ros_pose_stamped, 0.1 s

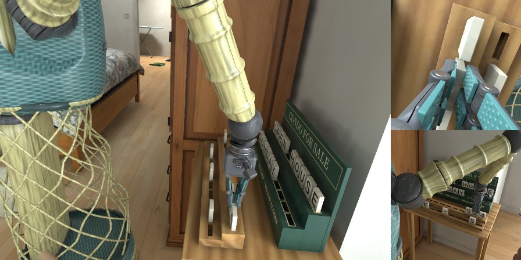R 618 -496 105, -1 0 -100, -98 18 1, 12. Base. Camera 406 -1099 581, 13 91 -40, 99 -12 6
pose: {position: {x: 0.6179, y: -0.4964, z: 0.1048}, orientation: {x: 0.639, y: -0.769, z: -0.002, w: 0.002}}
gripper: {position: 0.0116}
base: {forward: 0.0000, left: 0.0000, turn_left: 0.000}

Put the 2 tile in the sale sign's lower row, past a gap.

pose: {position: {x: 0.6180, y: -0.4960, z: 0.1102}, orientation: {x: 0.639, y: -0.769, z: -0.001, w: 0.002}}
gripper: {position: 0.0088}
